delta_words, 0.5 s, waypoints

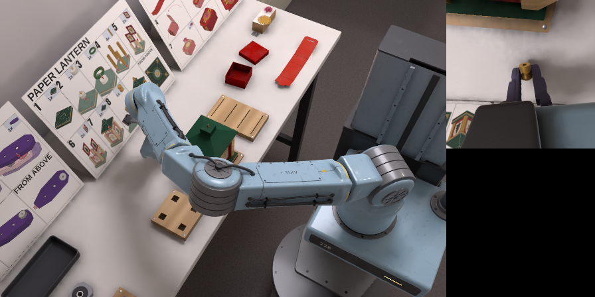R -165 1106 760, 13 99 -3, -24 0 -97, 16. Camera 1989, 0 82 57, 100 0 0

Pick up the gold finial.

R right 9 up 135 away 2 tipaway 2 ccw 17 tipleft 25 close 8
